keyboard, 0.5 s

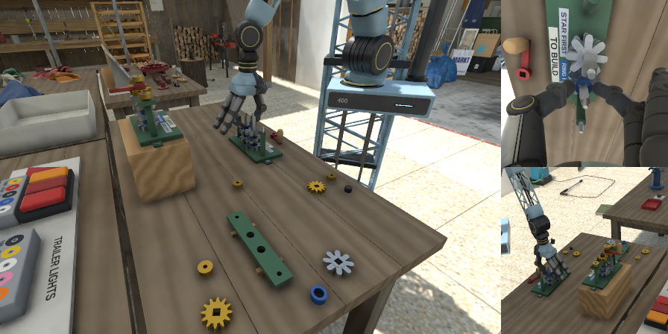R -20 340 868, -4 100 -2, -86 -5 -51, 25, tips 0 -26 175, 30 106 172, 0 22 177, -30 105 172. Base. Camera 436, -1 52 85, 100 2 0

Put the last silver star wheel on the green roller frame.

> d17 r63 s48 q6 z32 thumb 0 -16 1 index 0 13 -10 middle 0 18 1 ring 0 13 -11
